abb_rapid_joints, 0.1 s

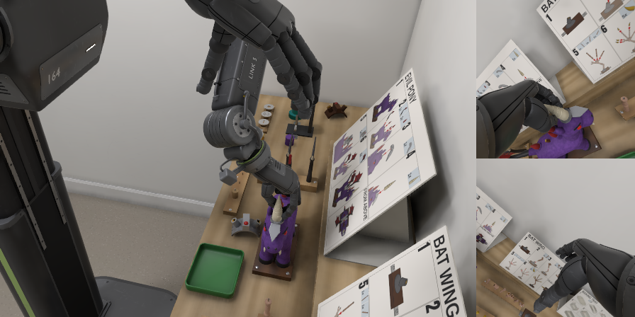R joints -14 134 31 114 106 -55 50, 491 -241 603, 0 0 -100, 100 0 0, 81, tips 13 -10 103, 18 89 104, 3 90 105, -11 90 102, -24 88 86. L joints 91 6 -126 95 46 -66 119, 507 -18 228, 0 0 -100, -99 -13 0, 1, tips 3 -37 100, 20 -51 105, 4 -49 105, -8 -34 51, -18 -34 45. Torso joints 881. Base. Camera 555 -587 796, -17 77 -62, 97 23 2
T_ROB_R: MoveAbsJ [-14.0,134.1,30.8,114.4,105.5,-54.7,49.6], vmax, fine, tool0;
T_ROB_R: g_MoveTo 80.6;
T_ROB_R: Set_thumb [12.5,-10.4,103.3];
T_ROB_R: Set_index [17.8,89.0,104.3];
T_ROB_R: Set_middle [3.3,89.6,105.3];
T_ROB_R: Set_ring [-10.5,89.9,102.2];
T_ROB_R: Set_little [-23.7,87.8,85.8];
T_ROB_L: MoveAbsJ [90.8,5.6,-126.2,95.4,46.1,-66.3,119.0], vmax, fine, tool0;
T_ROB_L: g_MoveTo 1.0;
T_ROB_L: Set_thumb [2.7,-36.6,100.3];
T_ROB_L: Set_index [19.7,-51.5,105.0];
T_ROB_L: Set_middle [4.4,-48.9,104.7];
T_ROB_L: Set_ring [-8.4,-34.1,50.7];
T_ROB_L: Set_little [-18.3,-34.5,45.2];
Set_torso [881.4];
Set_base [0.0,0.0,0.0];

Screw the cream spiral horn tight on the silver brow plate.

T_ROB_R: MoveAbsJ [-14.2,134.2,30.8,114.2,105.5,-54.6,49.5], vmax, fine, tool0;
T_ROB_L: MoveAbsJ [90.6,5.2,-126.1,95.1,46.4,-66.3,118.9], vmax, fine, tool0;
T_ROB_L: g_MoveTo 25.3;
T_ROB_L: Set_thumb [13.1,-17.8,104.5];
T_ROB_L: Set_index [19.6,-57.2,105.1];
T_ROB_L: Set_middle [5.1,-56.4,105.1];
T_ROB_L: Set_ring [-8.4,-34.4,52.5];
T_ROB_L: Set_little [-17.8,-33.7,46.9];
Set_base [0.1,0.0,0.0];
